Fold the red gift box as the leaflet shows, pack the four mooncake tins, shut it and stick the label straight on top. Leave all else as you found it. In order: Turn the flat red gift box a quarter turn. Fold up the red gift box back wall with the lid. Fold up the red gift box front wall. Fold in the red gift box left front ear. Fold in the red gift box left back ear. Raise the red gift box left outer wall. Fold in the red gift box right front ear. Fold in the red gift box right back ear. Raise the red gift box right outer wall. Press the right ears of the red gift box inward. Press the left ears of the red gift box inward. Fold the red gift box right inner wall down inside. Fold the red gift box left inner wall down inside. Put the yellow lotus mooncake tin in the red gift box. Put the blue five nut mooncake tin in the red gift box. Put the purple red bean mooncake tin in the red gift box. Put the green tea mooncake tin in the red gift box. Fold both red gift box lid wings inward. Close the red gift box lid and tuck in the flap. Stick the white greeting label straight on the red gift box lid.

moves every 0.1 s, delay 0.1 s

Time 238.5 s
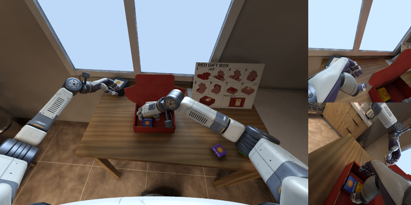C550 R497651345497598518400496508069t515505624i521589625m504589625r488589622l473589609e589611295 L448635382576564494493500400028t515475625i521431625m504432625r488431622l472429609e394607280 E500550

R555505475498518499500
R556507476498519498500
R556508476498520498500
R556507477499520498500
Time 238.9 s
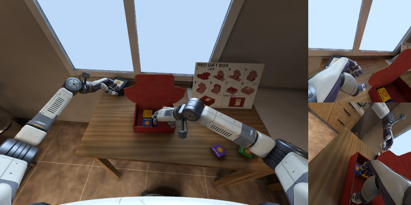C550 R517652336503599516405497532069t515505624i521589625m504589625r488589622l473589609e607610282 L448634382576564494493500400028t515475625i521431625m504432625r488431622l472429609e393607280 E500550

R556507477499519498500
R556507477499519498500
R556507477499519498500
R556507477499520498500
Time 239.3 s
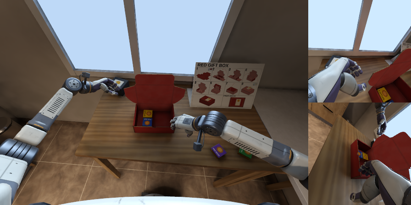C550 R539655327509599513416500555069t515505624i521589625m504589625r488589622l473589609e622605265 L448635382576564494493500400028t515475625i521431625m504432625r488431622l472429609e393607280 E500550

R556507477498519498500
R556506477498519498500
R556506478499519498500
R557507478499520498500
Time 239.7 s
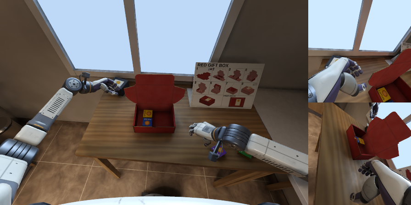C550 R564658317514599508436503577069t515505624i521589625m504589625r488589622l473589609e637589246 L448635382576564494493500400028t515475625i521431625m504432625r488431622l472429609e393607280 E500550

R556507478499519498500
R553506480499518498500
R536504487499512498500
hold
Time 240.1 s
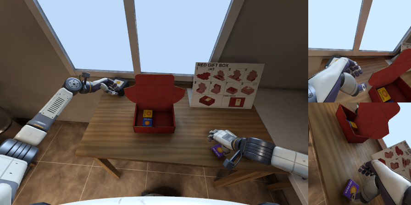C550 R582660310517598504453505588069t515505624i521589625m504589625r488589622l473589609e642575240 L448634382576564494493500400028t515475625i521431625m504432625r488431622l472429609e393607280 E500550

hold
hold
hold
R501515499t500497500i500503500m500503500r500503500l499505498
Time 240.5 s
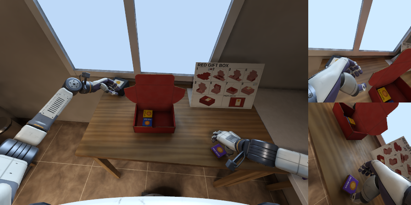C550 R584660310518598503456506589069t515505624i521589625m504589625r488589622l473589609e642571240 L448635382576564494493500400028t515475625i521431625m504432625r488431622l472429609e393607280 E500550

R502529498
R502535498
R501529499
R500524500
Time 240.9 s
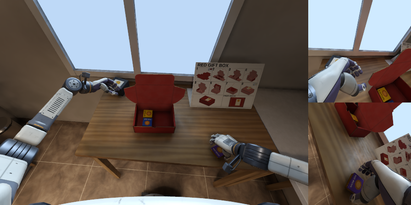C550 R585670309518598503456506589074t515502624i521591625m504592625r488592622l473590609e641578239 L448635382576564494493500400028t515475625i521431625m504432625r488431622l472429609e393607280 E500550

R500520500
R500513500
hold
hold
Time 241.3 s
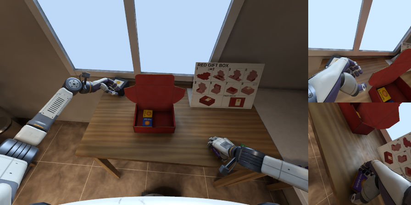C550 R585676309518598503455506589075t515502624i521591625m504592625r488592622l473591609e639584238 L448635382576564494493500400028t515475625i521431625m504432625r488431622l472429609e393607280 E500550

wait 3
Rt500505500i500495500m500495500r500496500l500495501
Rl500495501
Rt500505500i500495500m500495500r500496500l500497500
Rt500505500i500495500m500495500r500495500
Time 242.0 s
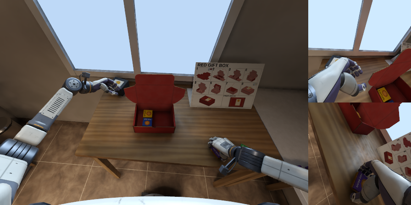C550 R585676309518598503456506589066t515506624i521587625m504587625r488589622l474583611e639585238 L448635382576564494493500400028t515475625i521431625m504432625r488431622l472429609e393607280 E500550

Rt500504500i500495500m500495500l499503498
Rt500504500i500495500m500495500r500495500l499506498
Rt500504500i500495500m500495500r500495500l499508498
Rt500504500i500495500m500495500r500495500
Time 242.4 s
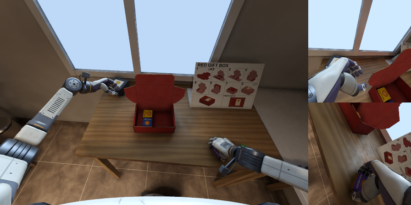C550 R585676309518598503455506589057t515510624i521582625m504582625r488584622l474584611e639585238 L448635382576564494493500400028t515475625i521431625m504432625r488431622l472429609e393607280 E500550

Rt501500500i500499500m500500501r500494500
Rt500508500i500497500m500499500r500495500
Rt501517498i500494499m500498499r500498500
Rt501523497i500490499m500495499r500498499l500499500
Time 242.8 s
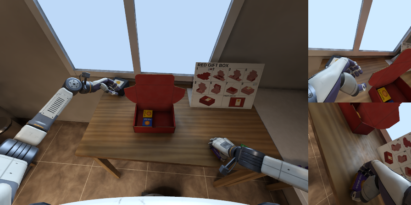C550 R585676309518598503455506589054t516511625i521580625m504581625r487580622l473590609e639584238 L448635382576564494493500400028t515475625i521431625m504432625r488431622l472429609e393607280 E500550

Rt500521497
Rt500521497i500488499m500493499
Rl500498500
hold
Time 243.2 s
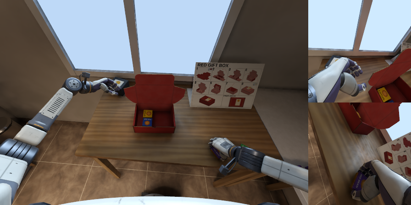C550 R585676309518598503456506589053t516513624i521580625m504580625r487580621l473589609e639585238 L448635382576564494493500400028t515475625i521431625m504432625r488431622l472429609e393607280 E500550

R499490501500499500500t499521497
R498472502l500498500
R489461509500495500500
R474464519500489500500
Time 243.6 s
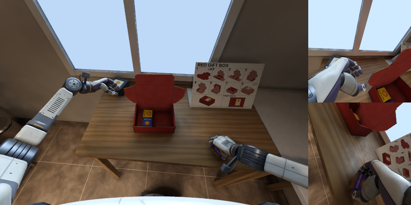C550 R583668310518598503454506588053t515513624i521580625m504580625r487580621l473586609e640579239 L448635382576564494493500400028t515475625i521431625m504432625r488431622l472429609e393607280 E500550

R460473528500483500500
R454479534500480500500l500499500
R454481535500479501500
R454482535500479501500
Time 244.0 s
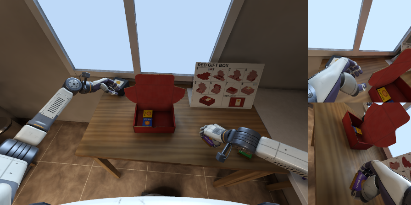C550 R570660321517598507436506577053t515513624i521580625m504580625r487580621l473585609e638586245 L448635382576564494493500400028t515475625i521431625m504432625r488431622l472429609e393607280 E500550

R453482535500479500500
R453483534500479500500l500499500
R453486535500479500500e470519549
R453490536500479500500e467515550
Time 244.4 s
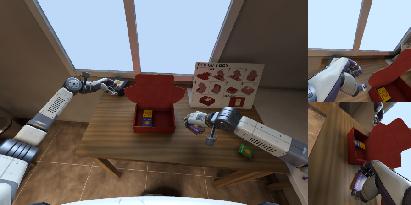C550 R549653335514598511416506553053t515513624i521580625m504580625r487580621l473584609e626599265 L448635382576564494493500400028t515475625i521431625m504432625r488431622l472429609e393607280 E500550

R452493536500479500500
R452496536501479500500
R452497536501479500500l500499500
R452498536500478501500
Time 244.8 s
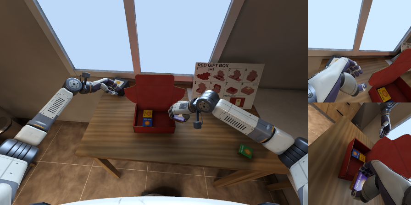C550 R533651348511598514405506531053t515513624i521580625m504580625r487580621l473583609e615603280 L448635382576564494493500400028t515475625i521431625m504432625r488431622l472429609e393607280 E500550

R454502535500479501500
R458510534500481500500
R468524528501486500500
R483537519
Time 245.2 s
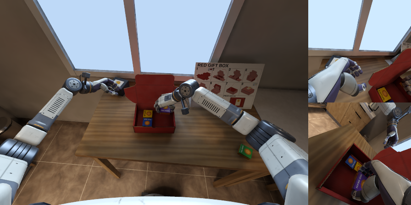C550 R516653361506598516400506505053t515513624i521580625m504580625r487580621l473582609e596604296 L448635382576564494493500400028t515475625i521431625m504432625r488431622l472429609e393607280 E500550

R495544511501498500500
R501544506
R501537503
R501531501
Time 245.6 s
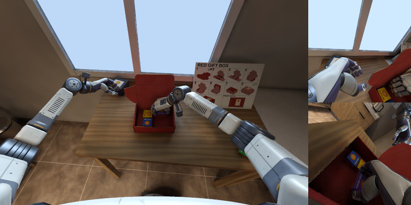C550 R513669366506598517400506501053t515513624i521580625m504580625r487580621l473582609e586608298 L448635382576564494493500400028t515475625i521431625m504432625r488431622l472429609e393607280 E500550

R500520500
R500510500
hold
hold
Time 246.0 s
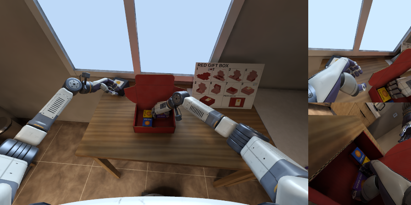C550 R513676366506598517400506501053t515512624i521580625m504580625r487580621l473582609e583611297 L448635382576564494493500400028t515475625i521431625m504432625r488431622l472429609e393607280 E500550

hold
Rt499516498i500491499m500495499r501498500l500499500
Rt500505500i500497500m500498500r500499500
Rt500499500i500501500m500501500r500501500l500501500
Rt500497500i500503500m500503500r500503500l500503500
Rt500495500i500505500m500505500r500506500l501504500
Rt500493500i500509500m500508500r500508500l500508499
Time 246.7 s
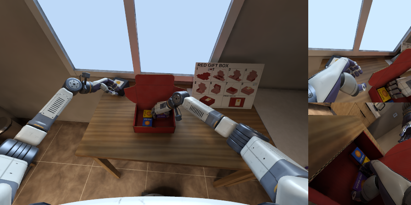C550 R513676366506598517400506501057t515510624i521582626m504582625r488582621l473584609e583611297 L448635382576564494493500400028t515475625i521431625m504432625r488431622l472429609e393607280 E500550

Rt500495500i500507500
Ri500504500m500504500
R500498500
R500486500i500499500
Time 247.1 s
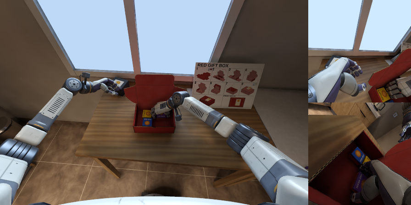C550 R513676366506598517400506501070t515504625i521589626m504589626r487589621l473591608e583611297 L448635382576564494493500400028t515475625i521431625m504432625r488431622l472429609e393607280 E500550

R500471500
R500458498
R502453494t500501500
R509452488500501500500e526484501
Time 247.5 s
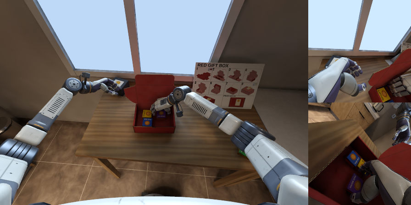C550 R513662365506598518400506501070t515504624i521589626m504589626r487589621l473591608e588607298 L448635382576564494493500400028t515475625i521431625m504432625r488431622l472429609e393607280 E500550

R519457483500503500500
R534473477499505500500
R546490474499507501500
R553503472499508500500
